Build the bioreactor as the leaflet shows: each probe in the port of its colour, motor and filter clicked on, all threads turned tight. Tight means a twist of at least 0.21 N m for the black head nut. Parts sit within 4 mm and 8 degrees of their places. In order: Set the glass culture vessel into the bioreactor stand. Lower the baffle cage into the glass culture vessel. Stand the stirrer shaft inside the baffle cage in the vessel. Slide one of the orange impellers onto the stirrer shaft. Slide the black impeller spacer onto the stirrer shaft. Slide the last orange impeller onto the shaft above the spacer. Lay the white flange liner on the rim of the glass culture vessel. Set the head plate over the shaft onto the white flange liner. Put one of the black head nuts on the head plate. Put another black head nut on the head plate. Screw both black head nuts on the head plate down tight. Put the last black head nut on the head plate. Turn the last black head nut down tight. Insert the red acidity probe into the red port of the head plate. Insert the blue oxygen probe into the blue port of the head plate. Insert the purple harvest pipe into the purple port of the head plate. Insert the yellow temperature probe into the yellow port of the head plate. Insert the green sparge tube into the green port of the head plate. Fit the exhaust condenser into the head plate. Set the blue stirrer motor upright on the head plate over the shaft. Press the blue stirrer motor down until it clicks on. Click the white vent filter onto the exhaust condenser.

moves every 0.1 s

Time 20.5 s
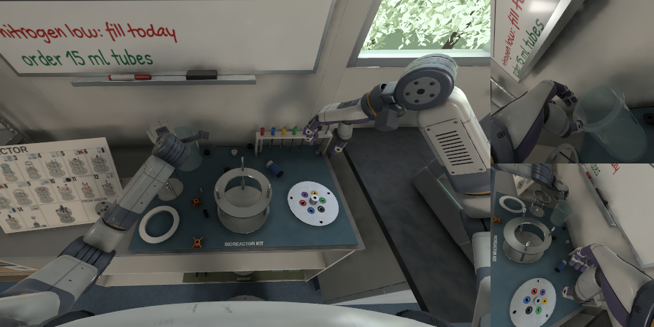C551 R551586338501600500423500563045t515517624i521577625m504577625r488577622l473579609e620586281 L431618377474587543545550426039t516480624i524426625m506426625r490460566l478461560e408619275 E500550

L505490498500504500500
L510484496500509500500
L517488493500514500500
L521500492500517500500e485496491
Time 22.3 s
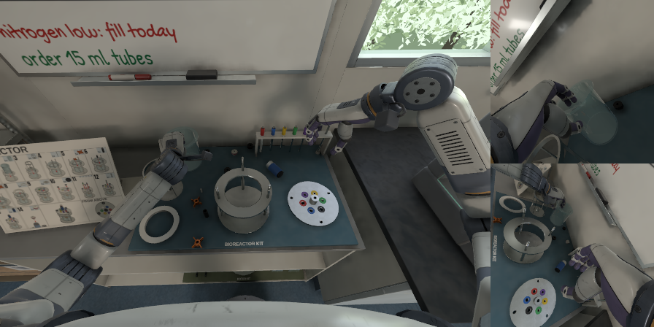C551 R551586338501600500423500563045t515517624i521577625m504577625r488577622l473579609e620586281 L441627373486587548524550417040t515481624i524426625m506426625r490460566l478461560e402620267 E500550

Lt500498500i500503500m500502500
Lt500495500i500505500m500505500
Li500505500
Lt500496500i500505500m500505500
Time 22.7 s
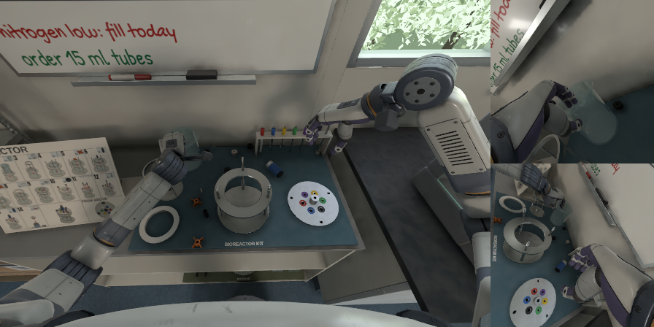C551 R551586338501600500423500563045t515517624i521577625m504577625r488577622l473579609e620586281 L441627373486587548524550417032t515477624i524430626m506430625r490460566l478461560e403620267 E500550

Lt500496500i500505500m500505500
Lt500496500i500506500m500505500
Lt500496500i500506500m500505500
Lt500496500i500506500m500505500
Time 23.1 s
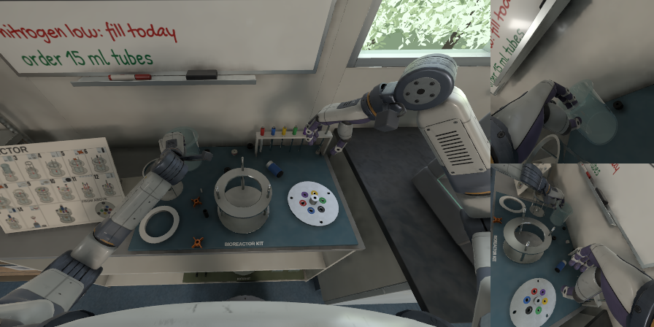C551 R551586338501600500423500563045t515517624i521577625m504577625r488577622l473579609e620586281 L441627374486587548524550417020t515472624i524438626m506437625r490460566l478461560e403620267 E500550

Lt500496500i500506500m500505500
Lt500496500i500506500m500505500
Lt500496500i500506500m500505500
Lt500495500i500506500m500505500
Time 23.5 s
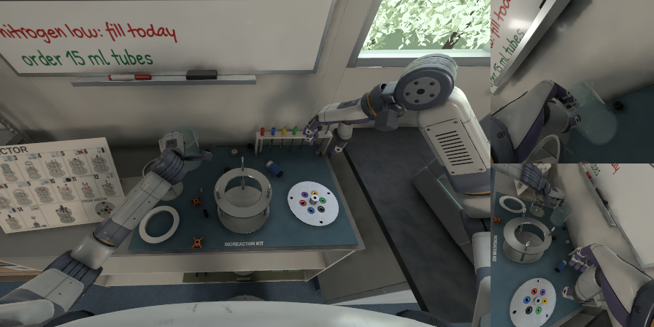C551 R551586338501600500423500563045t515517624i521577625m504577625r488577622l473579609e620586281 L441627374486587548524550417009t515468624i524444626m506443626r490460566l478461560e403620267 E500550

Lt500495500i500501499m500505500
Lt500495500m500506500
Lt500497500m500501499
Lt501488495i498510497m500506496r500500499l501500499
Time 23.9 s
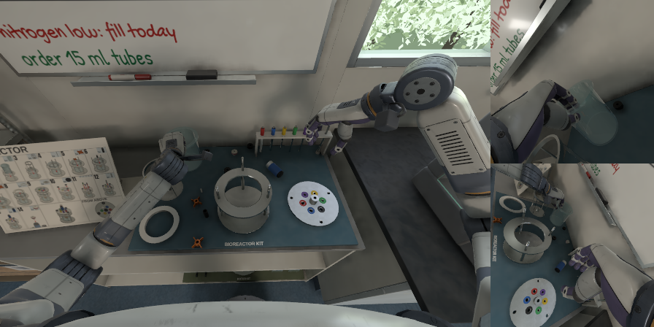C551 R551586338501600500423500563045t515517624i521577625m504577625r488577622l473579609e620586281 L441627374486587548524550417004t515464625i524444625m506445626r490460566l478461560e403620267 E500550

Lt503471486i496518493m499514490r500500497l501500497
Lt506459474i494525488m498522485
Lt506459474i493524488m497522486r500500497l501500497
Lt506460475r500500497l501499497
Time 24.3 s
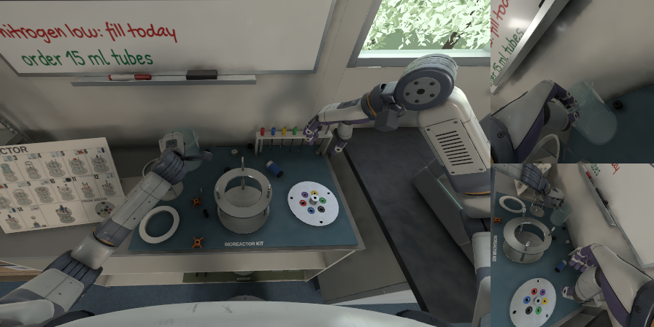C551 R551586338501600500423500563045t515517624i521577625m504577625r488577622l473579609e620586281 L441627373486587548525549417000t515460623i524447625m507446625r490460563l479461557e403620267 E500550

Lr500500497
Lr500500497l500500498
L500498499r500500497l500500498
hold
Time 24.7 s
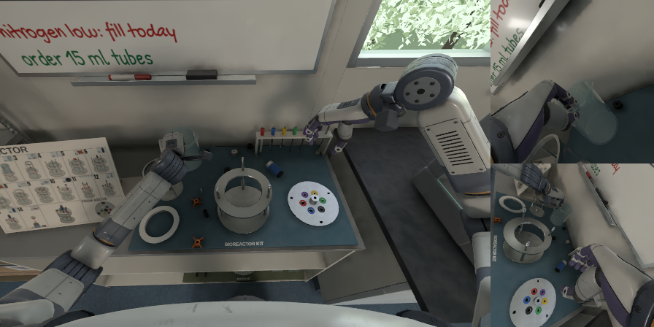C551 R551586338501600500423500563045t515517624i521577625m504577625r488577622l473579609e620586281 L441627373486587547525549417000t515461623i524447625m507447625r490460559l479460553e403620267 E500550

hold
R500500499 L501498500r500499498l500499498
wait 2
L500493499r500499499l500499499
L500487499
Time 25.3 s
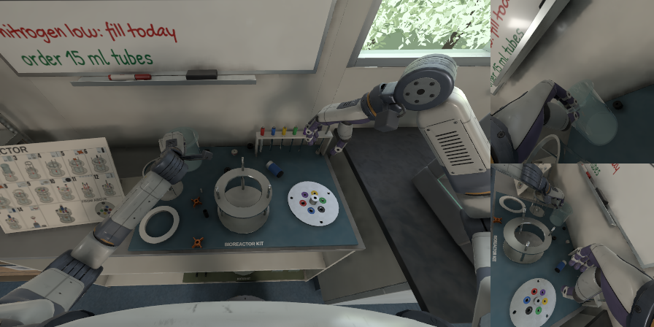C551 R551587338501600500423500563045t515517624i521577625m504577625r488577622l473579609e620586281 L441626373486587547525549417000t515461623i524447625m507447625r490459557l478459551e403620267 E500550

L500474499
L500464499m497522485r499498499e497491514
L500455500e497488518
L500451499e498487520
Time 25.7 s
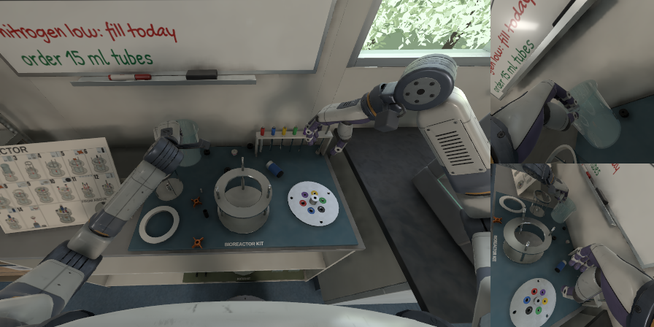C551 R551587338501600500423500563045t515517624i521577625m504577625r488577622l473579609e620587281 L441613373486587547524549416000t514461623i524448625m507446626r490457556l478458551e402617272 E500550

L500451499e500487521
L501452499m497524484e501487522
L502454497501502500500e499486520
L505454494502505500500e497485517
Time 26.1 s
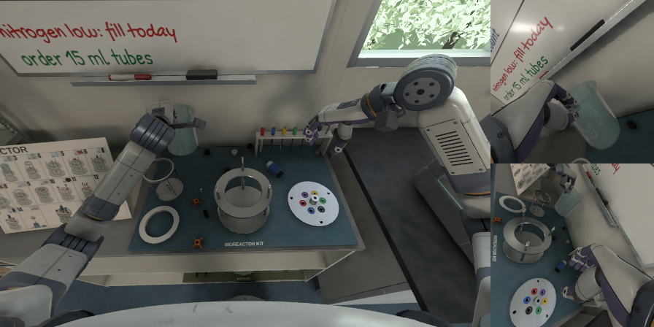C551 R551587338501600500423500563045t515517624i521577625m504577625r488577622l473579609e620586281 L441596373487587547523549416000t514461623i524448625m507446626r490457556l478458551e402612280 E500550

L508460489502512500500
L512467485502517500500
L514475482502520500500
L516481481502521500500
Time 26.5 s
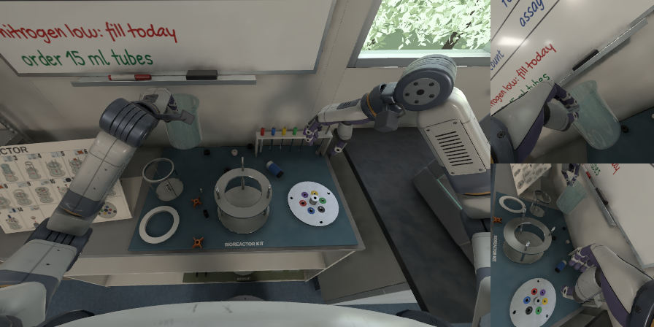C551 R551587338501600500423500563045t515517624i521577625m504577625r488577622l473579609e620587281 L446584368498586550505550414000t514461623i524448625m507446626r490457556l478458551e398607282 E500550

L516484482502521500500t510460476i494521489m497524483
L515486482502521500500
L515485482502521499500
L515485482502522499500
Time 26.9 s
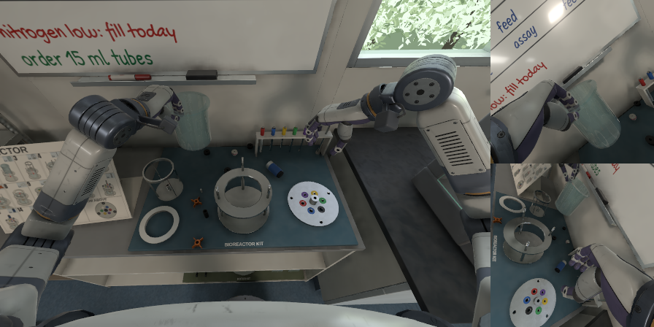C551 R551587338500600500423500563045t515517624i521577625m504577625r488577622l473579609e620587281 L453579361512586550481551416000t514461623i524448625m507446626r490457556l478458551e391604278 E500550

L515485482502522499500
L515485482502521499500
L515485482502521499500
L516485483502521499500t509460475m497525482
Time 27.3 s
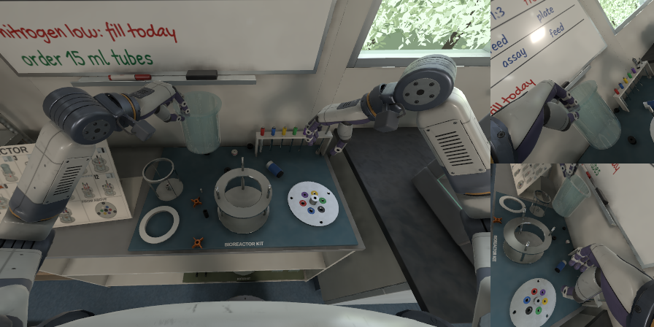C551 R551587338501600500423500563045t515517624i521577625m504577625r488577622l473579609e620587281 L459574354526585545458552426000t514461623i524448625m507446626r490457556l478458551e386600276 E500550

L516485483502521499500
L515485483501521499500
L515485483501521499500
L515485483501521498500
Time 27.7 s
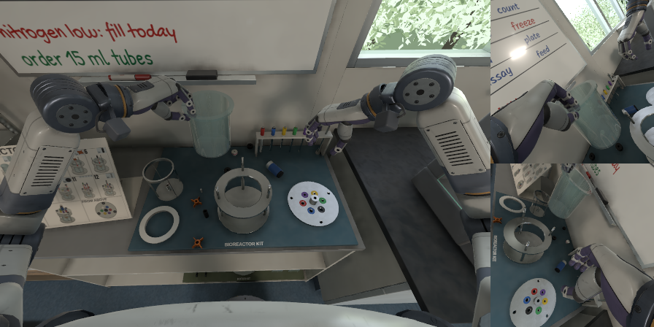C551 R551587338501600500423500563045t515517624i521577625m504577625r488577622l473579609e620587281 L466569347538585537440553440000t514461623i524448625m507446626r490457556l478458551e383595277 E500550

L516485484501521498500
L516485484501522498500
L516485484501522499500
L516486483501521498500
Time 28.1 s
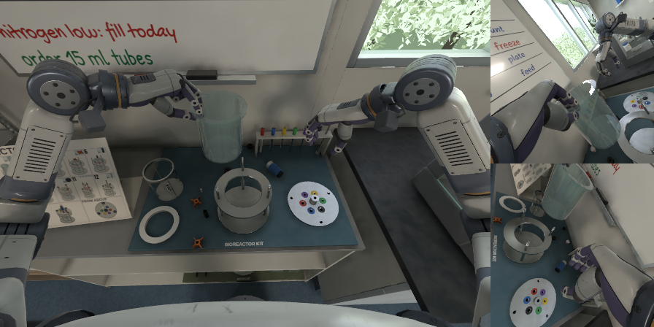C551 R551587338501600500423500563045t515517624i521577625m504577625r488577622l473579609e620587281 L472564341547584525426554460000t514461623i524448625m507446626r490457556l478458551e385593282 E500550

L516486483501521498500
L516486484501521498500
L516487484501521499500t510460475
L516490484500521498500
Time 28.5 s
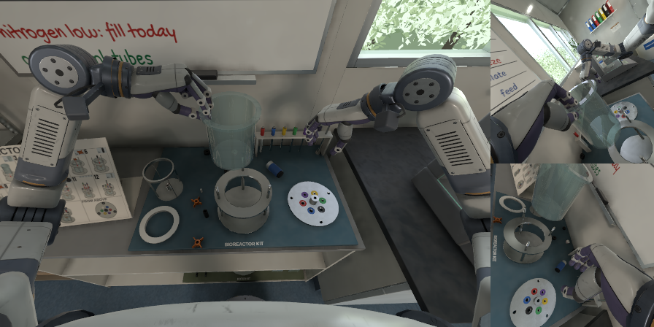C551 R551587338501600500423500563045t515517624i521577625m504577625r488577622l473579609e620587281 L478560335553584512418555482000t514461623i524448625m507446626r490457556l478458551e390592289 E500550

L515500485500519498500
L514511487500517498500
L509524491500511499500
L504531496500506499500
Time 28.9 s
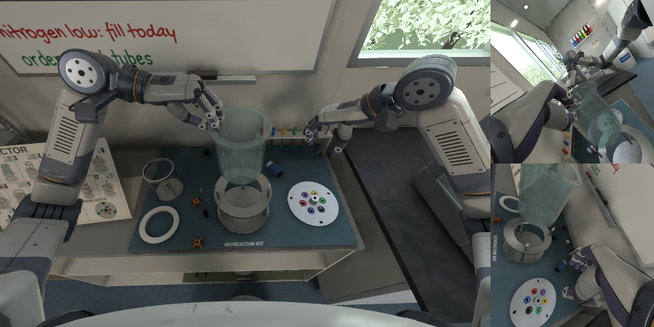C551 R551587338501600500423500563045t515517624i521577625m504577625r488577622l473579609e619587281 L483564330555583502417555498000t514461623i524448625m507446626r490457556l478458551e396595292 E500550

L500535498t510461475m498526481
L499536499
L499536499
L499535500
